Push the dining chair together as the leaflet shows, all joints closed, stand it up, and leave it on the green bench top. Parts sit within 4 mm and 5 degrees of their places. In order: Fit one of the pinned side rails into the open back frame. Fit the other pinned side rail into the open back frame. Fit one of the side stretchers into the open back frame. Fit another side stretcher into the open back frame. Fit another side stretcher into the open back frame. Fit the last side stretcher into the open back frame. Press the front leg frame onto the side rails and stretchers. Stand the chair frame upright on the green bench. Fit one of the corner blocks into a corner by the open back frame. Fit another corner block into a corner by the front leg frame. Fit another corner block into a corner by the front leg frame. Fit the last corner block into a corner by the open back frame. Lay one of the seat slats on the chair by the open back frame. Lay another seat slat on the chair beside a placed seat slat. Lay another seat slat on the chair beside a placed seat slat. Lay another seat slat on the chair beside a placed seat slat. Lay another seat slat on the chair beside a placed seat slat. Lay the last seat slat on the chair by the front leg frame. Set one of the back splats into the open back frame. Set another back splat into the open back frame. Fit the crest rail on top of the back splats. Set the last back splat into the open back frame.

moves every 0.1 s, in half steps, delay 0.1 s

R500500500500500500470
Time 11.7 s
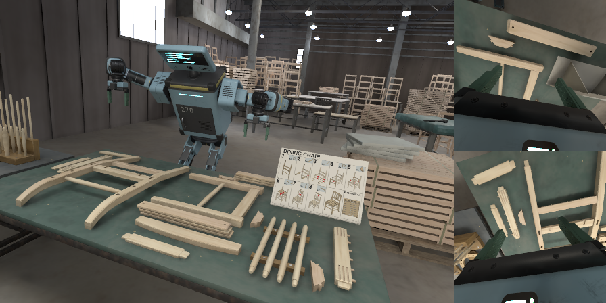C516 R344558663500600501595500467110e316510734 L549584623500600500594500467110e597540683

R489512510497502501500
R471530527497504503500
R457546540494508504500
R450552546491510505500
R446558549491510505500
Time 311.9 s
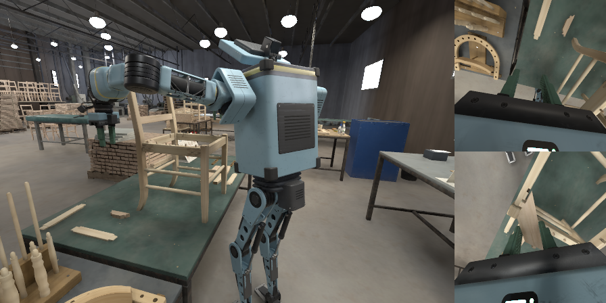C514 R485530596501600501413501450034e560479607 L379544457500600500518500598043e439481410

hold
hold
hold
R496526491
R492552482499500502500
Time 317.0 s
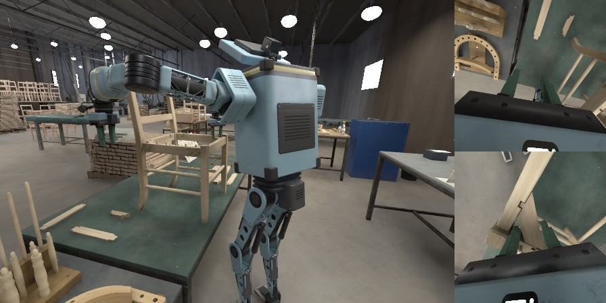C514 R483561592500600500414500449043e558495608 L379544457500600500518500598043e439481410

R500484500502500501500
R500474500
R500470500
R500482500
hold
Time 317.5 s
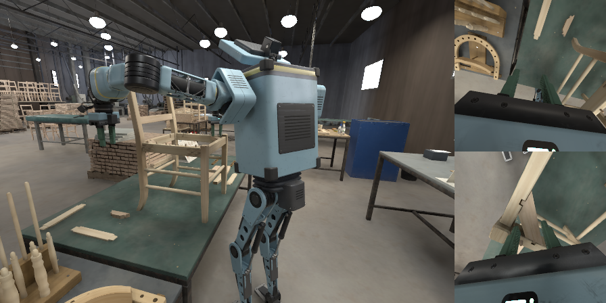C514 R483556592500600501414500449043e558492608 L379544457500600500518500598043e439481410

hold
R500500500
R500498500 L502500501
R500484500 L516496516
R500466500 L536490534
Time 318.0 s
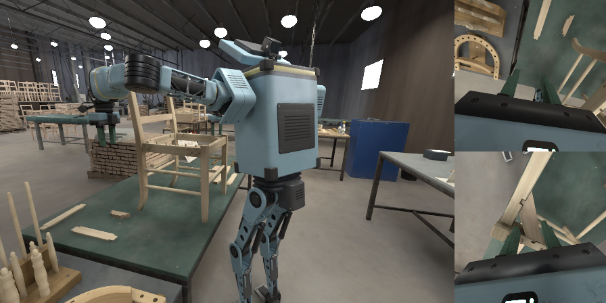C514 R483555592500600501414500449043e558492608 L380544458500600500519500598043e439481410

R500454500 L551486549
R500454500 L557486554
R500470500 L560486561
R500488500 L564484563
L567484565
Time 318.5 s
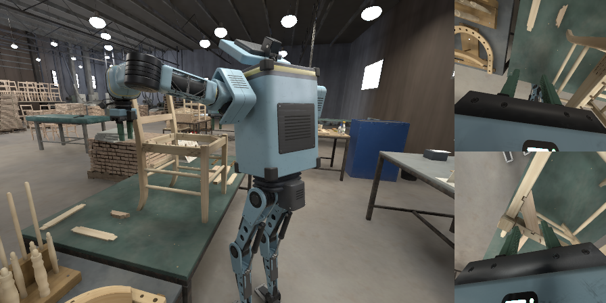C514 R483546592500600501414500449043e559487608 L395540473500600500518501598043e439480410

L567484565
L567484565
L565484564
L562484562
L558486560
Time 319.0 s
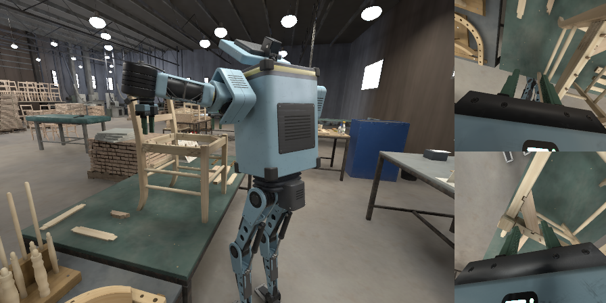C514 R483546592500600501414500449043e559487608 L413536490499600500518501598043e433487416

L554488555
L551488549
L533492532
hold
hold
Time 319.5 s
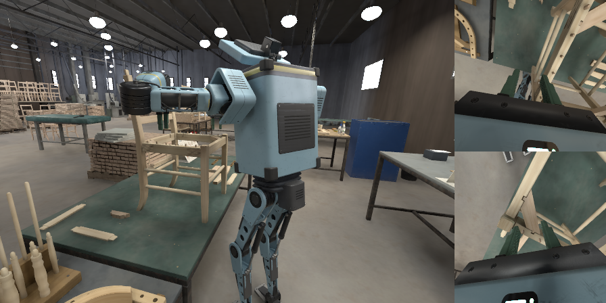C514 R483546592500600501414500449043e559487608 L423533500500600500518500598043e426498425

hold
hold
L500500500
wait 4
B500498502
B500496505
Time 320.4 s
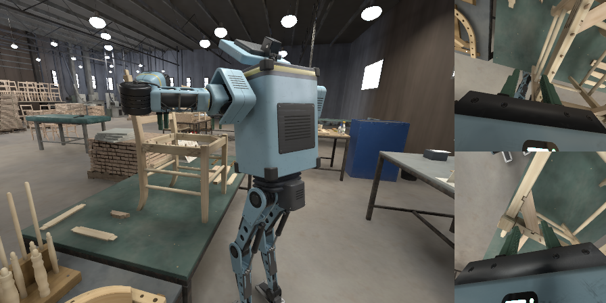C514 R483546592500600501414500449043e559487608 L423534500500600500518500598043e426497425

R501500503 B500494509
B500491512
B500489515
B500487518
B500484522
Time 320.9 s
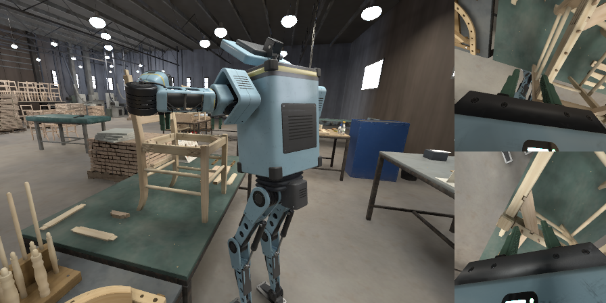C514 R483546592500600501416500445043e557487611 L428533496500600500514500599043e434497422

B500482525
B500480527
B500479529
B500477532
B500474536
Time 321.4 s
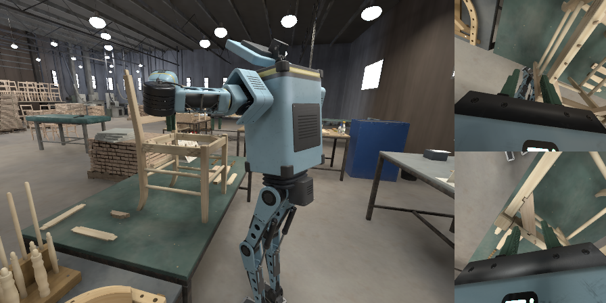C514 R482546591500600501423500437043e554487618 L437534490500600500503500600043e452497417

B500472538
R502500501 B500471540
B500469543
B501467545
B501466546
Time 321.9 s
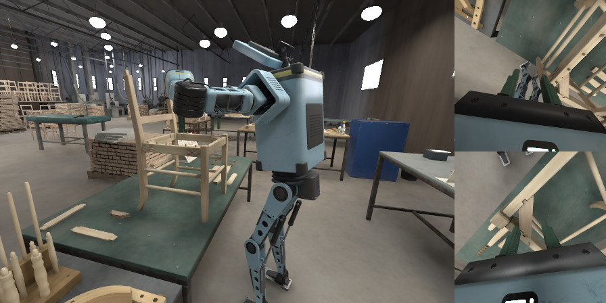C514 R482546588500600501433500425043e549487627 L453534482500600500488500599043e478497412

B501465548
B500464550
B500464551
B501463552
B501461553
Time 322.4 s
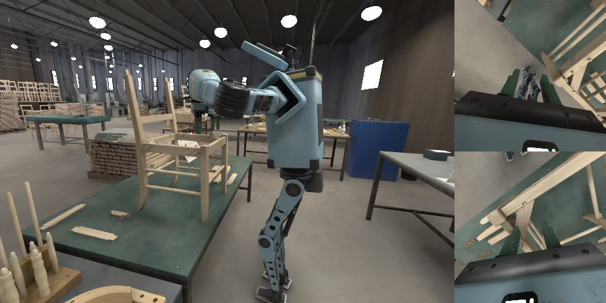C514 R482546586500600501448500414043e540487636 L473533476500600500469500595043e511497412

R499502502 B501460555
B501459556
B501459556
B501459556
B501459556
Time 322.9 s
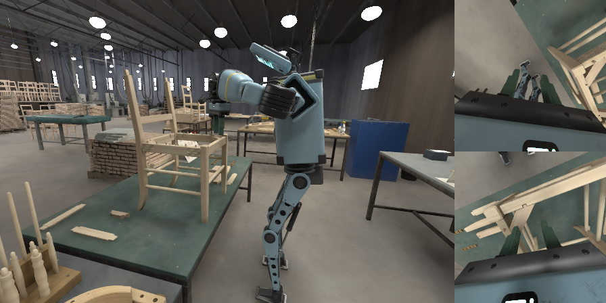C514 R482546583499600501467500405043e529487644 L497533474500600500450500587043e547497419

B501460556
B501459557
B501459556
B501460555
B501461554
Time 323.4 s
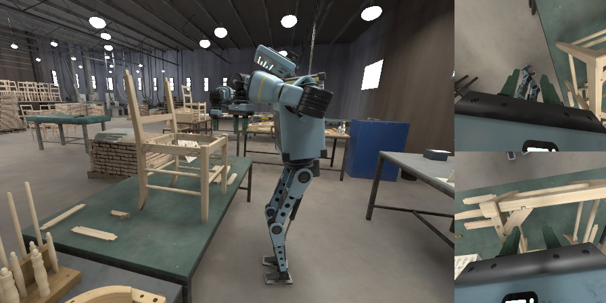C514 R483546581499600500488500401043e516487650 L520533477500600500433500574043e581497434

B501461553
B501462552
B501463552
B501464550
B501465548
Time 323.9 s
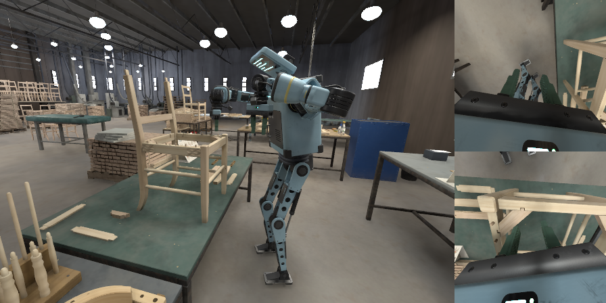C514 R484546578499600500507500400043e503487653 L540533484500600500420500560043e608497453

B500467546
B500468544
B500469542
B500471540
B500473538
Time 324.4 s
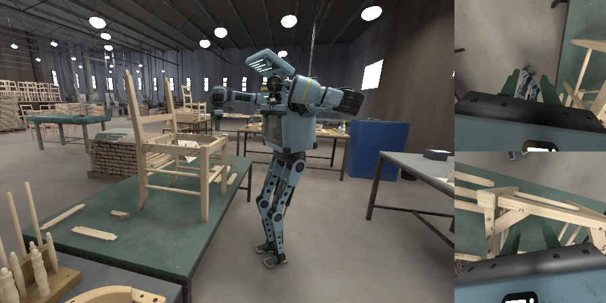C514 R485546577499600500524500403043e492487654 L557533493500600500411500546043e629497474

B501475535
B501477532
B500478529
B499480526
B500482524
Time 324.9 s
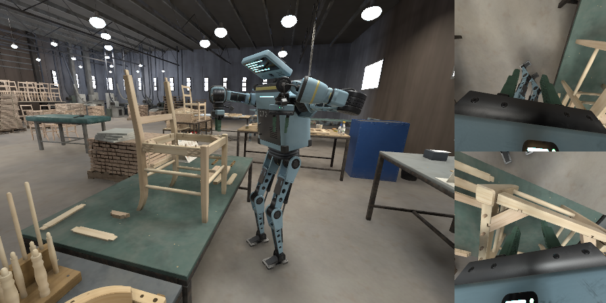C514 R486546576499600500535500406043e484488653 L567533501500600500406500535043e641497490

B500485522
B500487518
B500489515
B500492512
B500494509
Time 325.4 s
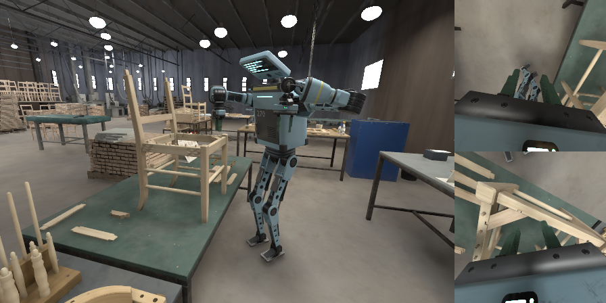C514 R487546575499600500541500409043e480488652 L572533506500600500404500529043e647497500

B500496505
hold
B498500501
B495501503
B491501507
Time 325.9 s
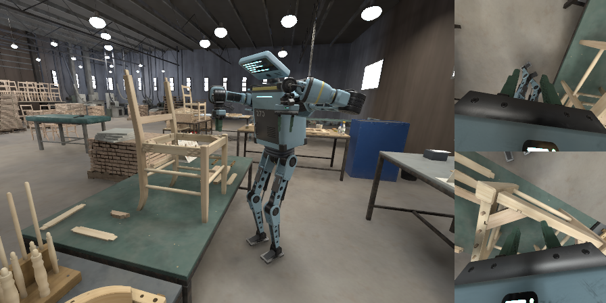C514 R488546575499600500542500409043e480488652 L574534506500600500404500528043e649497502

B487501509
B484501512
B481501514
B477501517
B474501519
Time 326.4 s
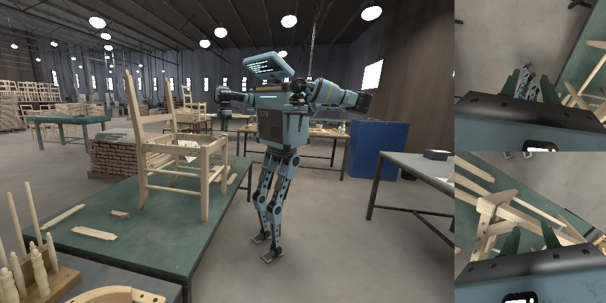C514 R499546574499600500546500411043e487488651 L588534510500600500403500523043e663497509

B471502522
B467502525
B464502527
B461502529
B458502531
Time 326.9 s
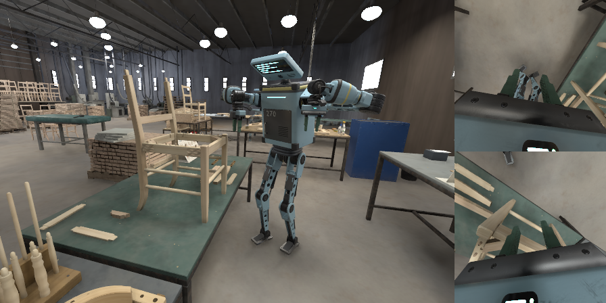C514 R521546575499600500554500416043e502488650 L616534519500600500401500514043e691497525

B455502533
B452502536
B449502538
B446502540
B444502542
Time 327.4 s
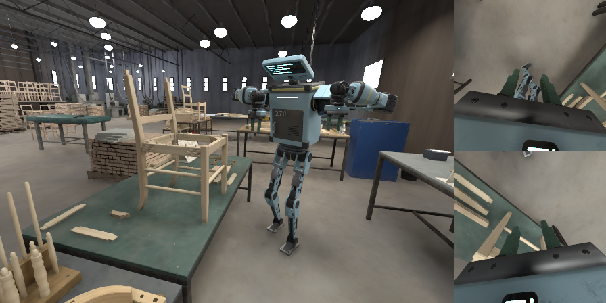C514 R553546579499600500565500424043e524488651 L655534537500600500400500500043e728497553

B442502543
B439503545
B437503546
B435502549
B433502550
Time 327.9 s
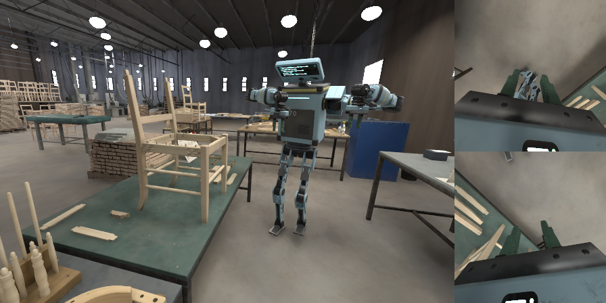C514 R592546590499600500577500437043e551488656 L700534566500600500401500483043e768497595

B432502551
B430502552
B428502553
B427502554
B425502555
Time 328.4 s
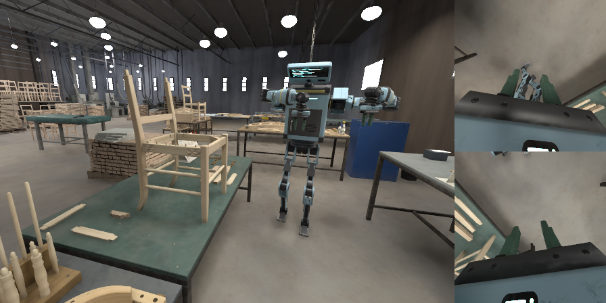C514 R633546612499600500588500453043e580487668 L743534609500600500407500464043e805497650

B424502556
B425502556
B424502557
B423502558
B423502557
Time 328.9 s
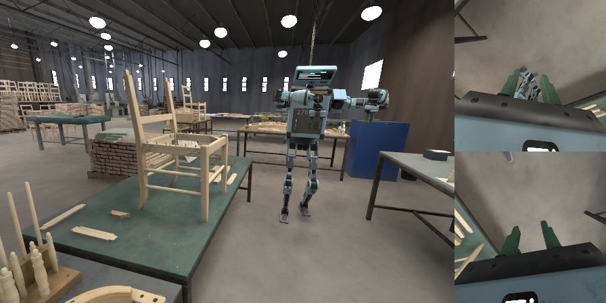C514 R672546643499600500596500473043e608488687 L780534664500600500416500446043e832497717

B422502558
B423502557
B422502557
B423502557
B423502557
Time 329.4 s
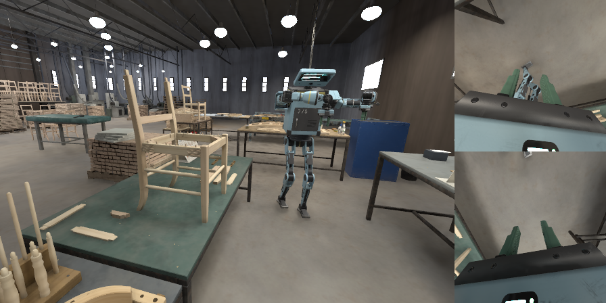C514 R704546683500600500600500494043e632488712 L805534726500600500430500429043e844497789

B424502557
B426502555
B426502555
B428502554
B429502553
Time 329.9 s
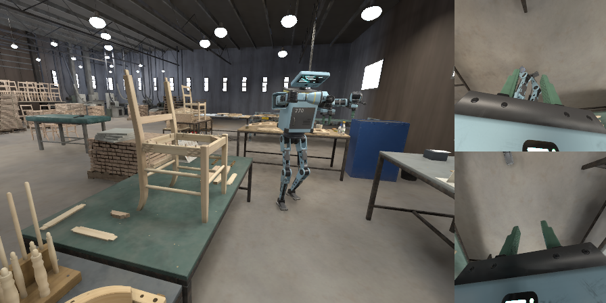C514 R726546727500600499599500515043e650488740 L816534790500600500446500416043e841497860

B430502552
B432502551
B434502549
B436502547
B437502546
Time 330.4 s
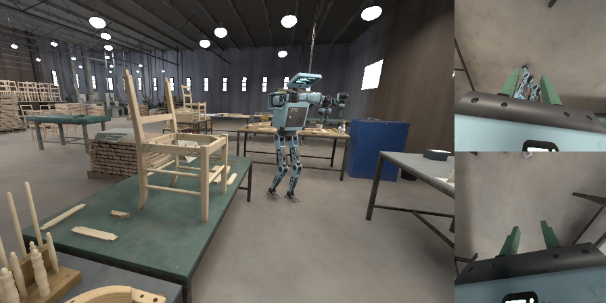C514 R737546769500600499594500533043e660487769 L814534849500600500463500407043e826497922

B440503545
B442503543
B445502541
B447502539
B451502537
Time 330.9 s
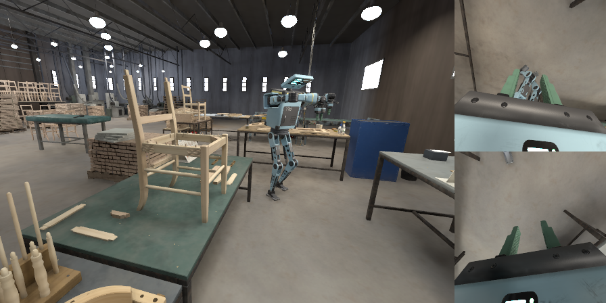C514 R741546807500600499588500548043e665488794 L804534897500600500478500402043e804497972

B453502535
B456502533
B459502531
B462502528
B465502526
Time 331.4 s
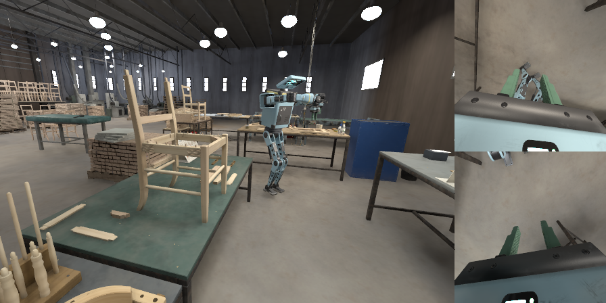C514 R739546835500600499582500558043e665487813 L791533933500600500490500400043e782497999

B468502523
B471502521
B475502519
B479501517
B482501514
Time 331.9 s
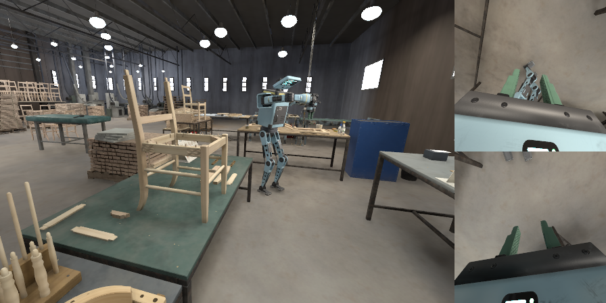C514 R736546853500600499577500564043e665487825 L780533955500600500498500400043e766497999

B485501511
B489501508
B492501505
B496500503
hold
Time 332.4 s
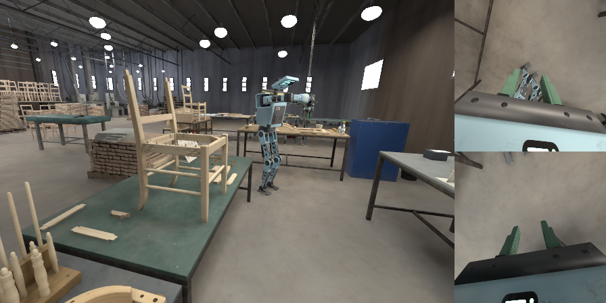C514 R735546860500600499575500566043e664488830 L776533962500600500501500400043e760497999

B497499501
B493498501
B489497502
B485496504
B481495505
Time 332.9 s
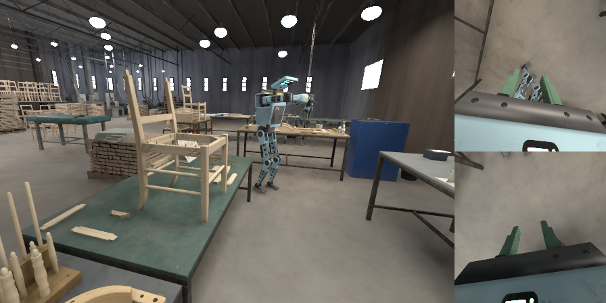C514 R732546862500600499575500567043e661487832 L772533965500600500501500400043e755497999

B478494505
B474493506
B471492507
B468491508
B465490508
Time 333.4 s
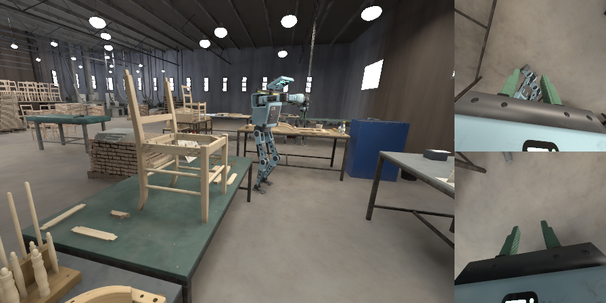C514 R721546871500600499573500568043e650487839 L759534975500600500504500400043e739497999

B461489509
B458488510
B455488511
B453487511
B449486512
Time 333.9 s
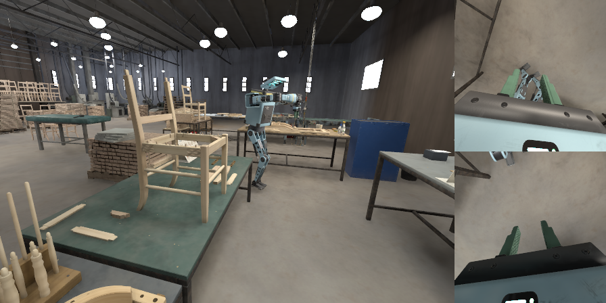C514 R702546885500600499570500571043e633487851 L736534990500600500507500400043e714497999

B446485513
B444484513
B442483513
B439482514
B437482515
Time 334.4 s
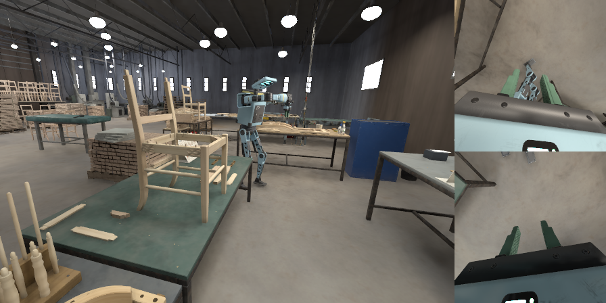C514 R676546902500600499567500575043e609488864 L705534999500600500512500401043e680497999

B436482516
B434481516
B432480516
B431480516
B430480517
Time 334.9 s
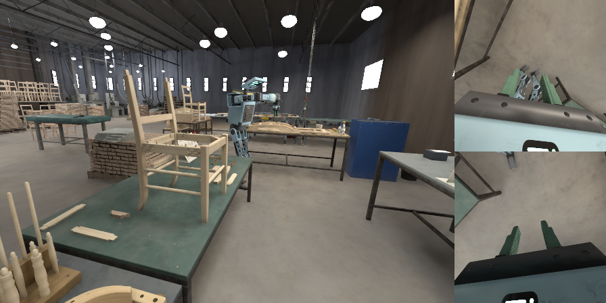C514 R645546921500600499562500578043e580488879 L667533999500600500518500402043e638497999

B428479517
B427479517
B426479517
B427479518
B427479518
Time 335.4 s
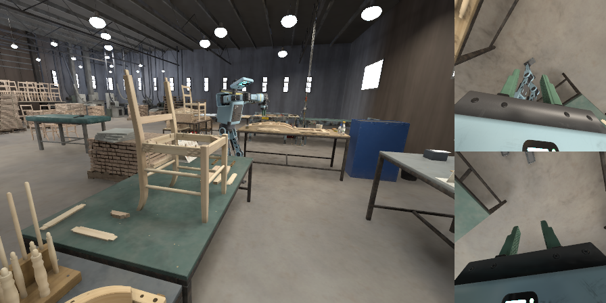C514 R609546939500600499557500582043e548487893 L625533999500600500525500403043e591497999

B427479518
B427479517
B426478517
B426478517
B427479518
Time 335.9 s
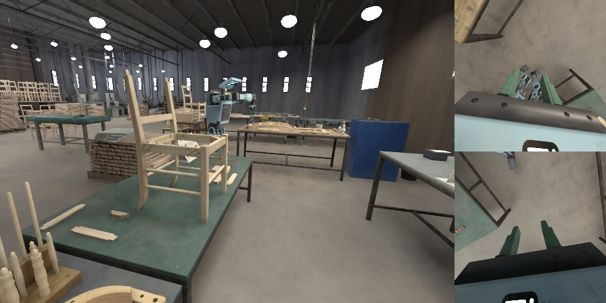C514 R573546955500600499551500586043e514488905 L581534999500600500531500405043e542497999

B428480517
B430480517
B430480517
B432480516
B433481516
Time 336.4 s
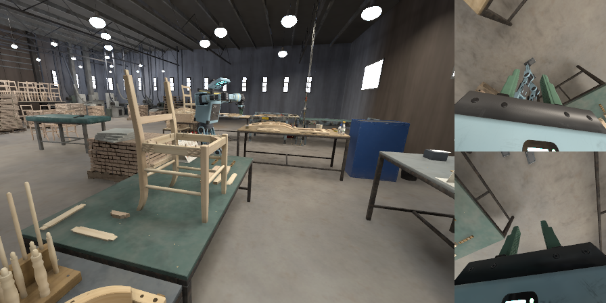C514 R536546968500600499546500589043e481488914 L537533999500600500537500407043e495497999

B435481515
B436482515
B438482515
B441483514
B443484513
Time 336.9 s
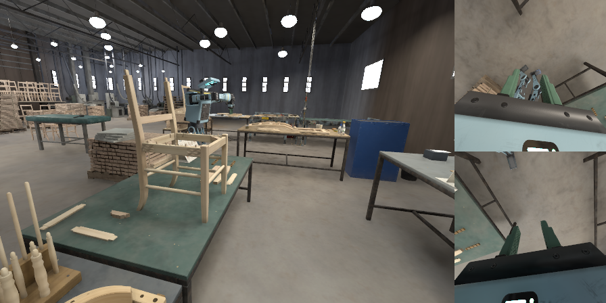C514 R503546978501600499541500591043e451487921 L498533999500600500542500409043e453497999

B445485513
B448485513
B451486512
B454487511
B456488510
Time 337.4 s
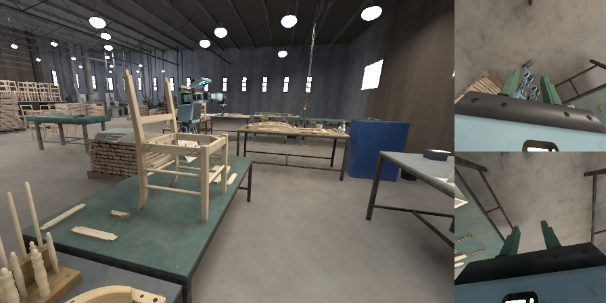C514 R476546984501600500536500593043e427487925 L466533999500600500546500411043e418497999

B460488509
B463489509
B466491508
B469492507
B473492506
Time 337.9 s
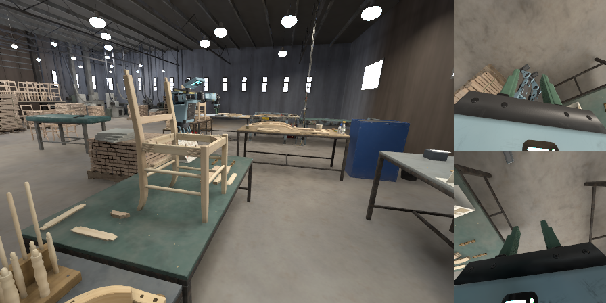C514 R457546988501600500533500594043e409487927 L443533999500600500549500413043e393497999

B476493506
B480495505
B484496504
B488496503
B491497502
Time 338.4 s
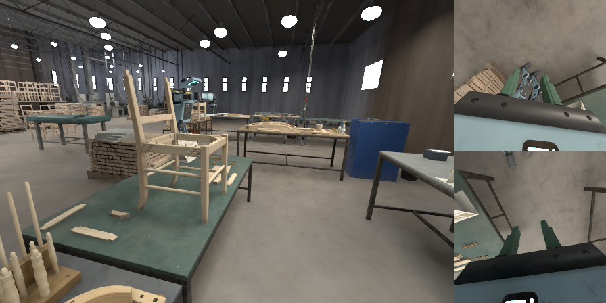C514 R447546990501600500532500595043e400487928 L431533999500600500551500414043e380497999

B494499501
hold
hold
hold
hold
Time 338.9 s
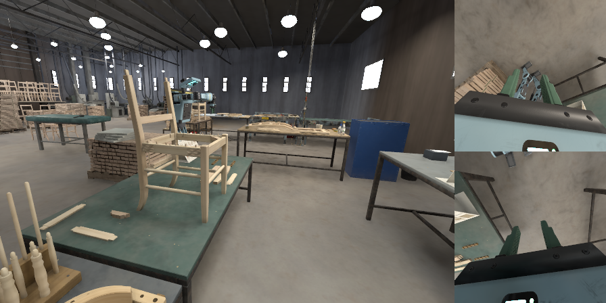C514 R446546990501600500532500595043e399487929 L430534999500600500551500414043e379497999

hold
hold
hold
hold
hold
hold
